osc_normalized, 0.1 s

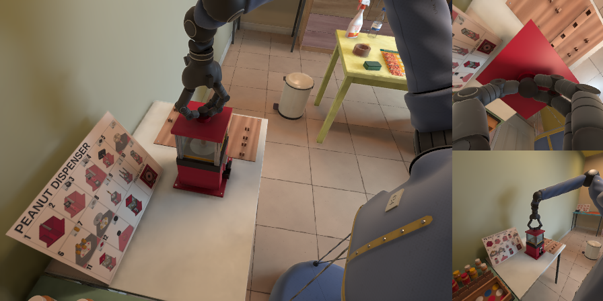R 718 -58 293, 0 0 -100, -51 -86 0, 22, tips 0 -24 158, 15 20 160, -15 20 160. Base. Camera 402 451 788, 28 -61 -74, -89 -46 5

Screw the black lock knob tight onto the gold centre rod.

[0.001, -0.002, 0.000, 0.000, 0.001, -0.304, 0.91, 0.000, 0.000, 0.000, 0.000, 0.000, 0.000, 0.000, 0.000, 0.000, 0.000, 0.000, 0.000]
